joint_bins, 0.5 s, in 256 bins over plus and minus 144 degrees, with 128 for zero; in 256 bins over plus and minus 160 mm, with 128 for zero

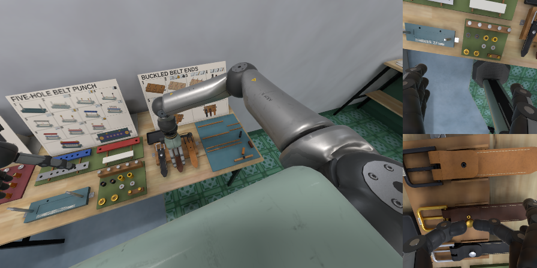R joints 86 12 -110 87 -69 -2 -11, 507 -33 53, -1 -1 -100, -100 8 1, 7, tips 0 -13 128, 23 86 141, 0 12 132, -23 87 140. L joints 153 61 -136 127 -84 29 -123, 400 340 346, 0 0 -100, 0 -100 0, 126, tips 0 76 145, 23 -74 147, 0 -74 147, -23 -74 147. Torso joints 786. Base. Head -22 54. Camera 123 -25 703, 54 -22 -81, -37 -93 0

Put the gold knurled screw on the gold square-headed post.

127 128 128 127 129 128 127 0 128 128 128 128 128 128 128 128 128 128 128 128 128 128 128 128 128 128 128 255 128 128 128 128 128 128 128 128 128 128 128 128 128 128 128 128 128 128
